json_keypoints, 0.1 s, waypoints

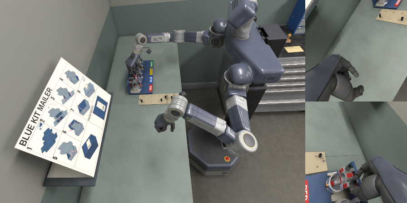R 645 -159 158, 0 0 -100, 69 72 0, 4, tips 16 33 124, 16 60 126, 7 45 72, -9 41 65, -21 40 57. L 419 372 241, -24 11 -96, -88 40 26, 12, tips 15 -27 124, 15 -65 125, 7 -43 74, -10 -40 66, -22 -39 60. Base. Camera 410 880 1074, 8 -64 -77, -100 -2 -9
{"right": {"points": [645.1, -158.9, 277.6, 636.4, -168.2, 157.7, 653.4, -150.5, 157.6], "thumb": [15.6, 33.1, 124.3], "index": [15.6, 60.4, 125.8], "middle": [6.8, 44.7, 71.7], "ring": [-9.4, 40.7, 64.6], "little": [-21.0, 39.6, 57.4]}, "left": {"points": [448.0, 359.4, 357.1, 405.1, 378.7, 245.6, 433.1, 365.8, 237.1], "thumb": [14.9, -27.3, 124.0], "index": [15.5, -65.5, 125.1], "middle": [6.6, -43.2, 73.9], "ring": [-9.7, -40.2, 65.8], "little": [-21.5, -38.9, 59.6]}, "base": [0.0, 0.0, 0.000]}

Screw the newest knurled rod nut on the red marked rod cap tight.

{"right": {"points": [644.9, -159.2, 278.6, 636.1, -168.5, 158.5, 654.8, -149.2, 158.6], "thumb": [7.3, 32.5, 124.3], "index": [23.5, 61.2, 125.7], "middle": [6.8, 44.7, 71.2], "ring": [-9.5, 40.7, 63.9], "little": [-21.7, 39.7, 56.5]}, "left": {"points": [447.5, 359.1, 357.0, 404.7, 379.3, 245.5, 433.2, 366.0, 236.9], "thumb": [14.7, -27.2, 124.0], "index": [14.5, -65.6, 124.8], "middle": [6.5, -43.2, 73.9], "ring": [-9.8, -40.3, 65.9], "little": [-21.3, -38.8, 59.6]}}
